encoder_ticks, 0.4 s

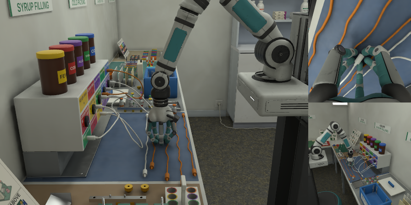R joints -4 37 120 8 24 15, 494 49 816, -1 6 -100, 95 -32 -3, 27, tips 0 -22 145, 21 -7 145, 12 17 145, -12 18 145, -21 -7 145. Torso joints 697. Base. Camera 496 1192 1375, 2 -94 -33, -100 -2 -2
1998,2465,3416,2142,2315,2224,27,0,-22,145,21,-7,145,12,17,145,-12,18,145,-21,-7,145,697,0,0,2048

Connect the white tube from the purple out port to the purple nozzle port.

2110,2473,3417,2516,2398,1776,26,0,-22,145,20,-6,145,12,17,144,-12,16,144,-19,-7,145,697,0,0,2048
